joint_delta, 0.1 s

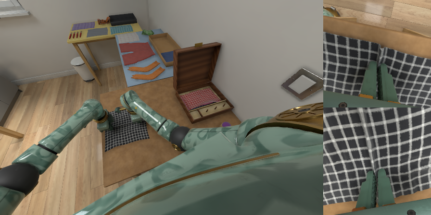R joints 29 -12 -22 70 137 121 -99, 463 -45 13, 0 0 -100, 99 -14 0, 6. L joints 53 18 -68 71 81 -99 -21, 491 120 13, 0 0 -100, 99 -15 0, 5. Torso joints 393. Base. Camera 111 -32 619, 51 -25 -82, -45 -89 0

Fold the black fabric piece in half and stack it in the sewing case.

R500499501495500496501494 L500499500498499501498495 B500500500
